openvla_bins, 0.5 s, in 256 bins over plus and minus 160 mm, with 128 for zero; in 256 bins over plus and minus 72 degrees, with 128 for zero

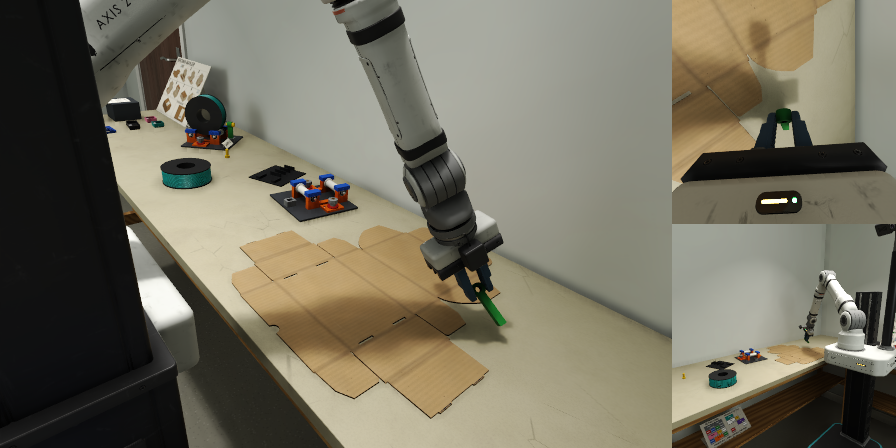R 233 105 678, 44 76 48, 85 -52 5, 21. Base. Camera 1294, 5 -89 -46

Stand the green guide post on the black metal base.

93 95 149 177 169 161 0 128 128 128
